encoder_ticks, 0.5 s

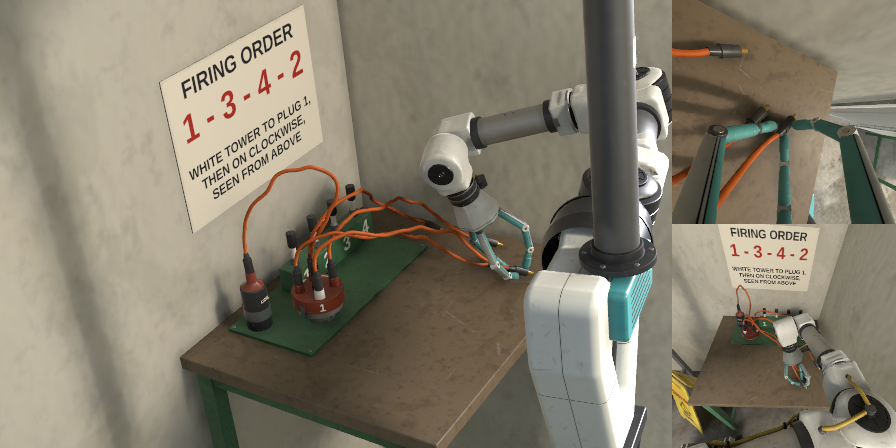R joints 104 88 -118 94 -104 96 29, 315 -598 22, -33 -26 -91, -89 40 21, 21, tips 0 -19 199, 18 11 199, -8 5 199. Torso joints 356. Base. Camera -255 1058 1125, 44 -76 -48, -89 -43 -13
3235,3045,707,3119,864,3140,2383,21,0,-19,199,18,11,199,-8,5,199,356,0,0,2048

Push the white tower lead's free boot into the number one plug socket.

3235,3042,710,3107,865,3139,2374,25,0,-19,200,17,11,199,-17,9,200,356,0,0,2048
